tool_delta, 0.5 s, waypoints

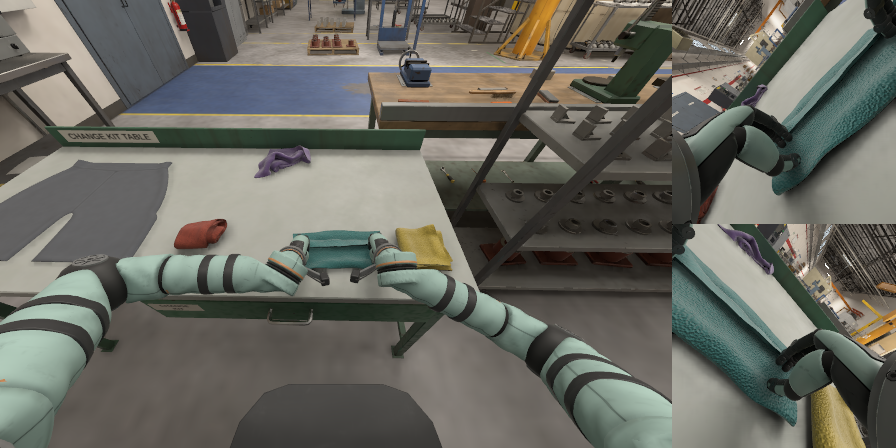R 103 528 349, 0 97 24, 0 -24 97, 20, tips 13 24 104, 18 57 105, 3 57 105. L -86 528 343, 0 97 24, 0 24 -97, 19, tips 13 -24 104, 18 -56 105, 3 -57 105. Base. Head 0 42. Camera 752, 0 76 66, 100 0 0

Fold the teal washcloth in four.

R500507503508500500527t501481500i500508500m500508500 L500493503491500500530t500522500i500491500m500491500 B500500500 E499500
